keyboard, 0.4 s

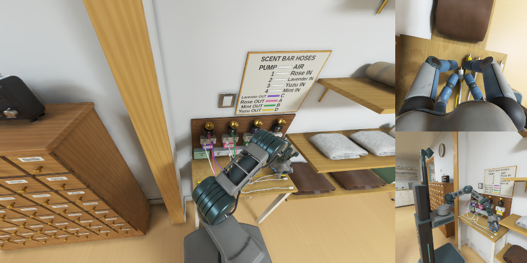R 537 775 489, 37 92 10, -44 27 -86, 28, tips 0 -23 157, 22 0 158, 0 23 158, -23 0 158. Base. Camera 810, 0 66 75, 100 0 0

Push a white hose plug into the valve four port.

> d1 f9
